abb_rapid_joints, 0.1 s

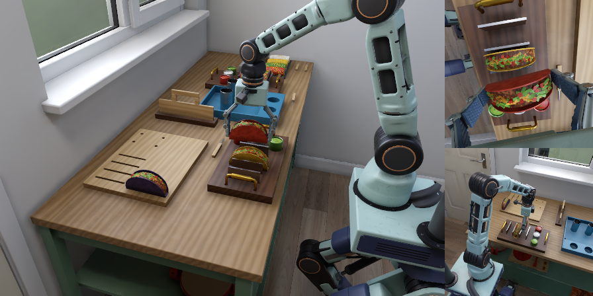R joints 3 15 -19 112 6 54 60, 432 -141 118, 0 0 -100, 100 10 0, 123. Torso joints 221. Base. Camera 256 840 707, 22 -81 -54, -96 -27 2
MoveAbsJ [3.2,15.1,-18.8,111.6,6.2,54.1,59.5], vmax, fine, tool0;
g_MoveTo 123.3;
Set_torso [220.5];
Set_base [0.0,0.0,0.0];

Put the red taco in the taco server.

MoveAbsJ [3.7,16.7,-19.8,116.1,7.4,48.3,62.9], vmax, fine, tool0;
g_MoveTo 121.0;
Set_base [0.1,0.0,0.0];
